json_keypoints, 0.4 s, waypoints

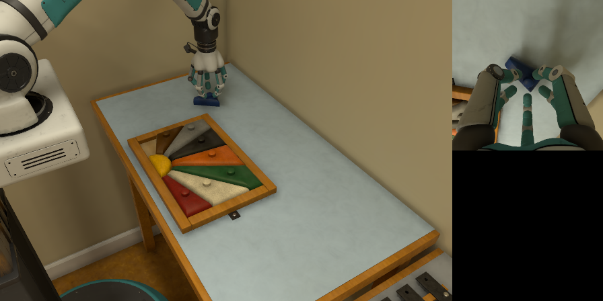R 624 296 51, 0 0 -100, 77 -64 0, 42, tips 0 -29 146, 27 -9 147, 18 24 146, -17 23 147, -28 -9 146. Base. Camera 113 -744 763, 37 67 -65, 87 -49 -2
{"arm": {"points": [624.2, 296.5, 171.5, 600.0, 316.3, 51.5, 648.2, 276.7, 51.4], "thumb": [0.0, -29.1, 146.2], "index": [27.0, -9.0, 146.6], "middle": [17.7, 24.1, 146.2], "ring": [-17.0, 23.0, 146.7], "little": [-27.9, -9.3, 146.5]}, "base": [0.0, 0.0, 0.000]}

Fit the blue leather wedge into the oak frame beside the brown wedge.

{"arm": {"points": [624.2, 296.6, 159.6, 605.0, 312.7, 39.6, 643.8, 280.8, 39.6], "thumb": [0.0, -22.9, 146.2], "index": [19.4, -6.0, 146.7], "middle": [14.6, 19.6, 146.2], "ring": [-12.5, 16.9, 146.8], "little": [-20.9, -7.2, 146.5]}, "base": [0.1, -0.2, 0.000]}
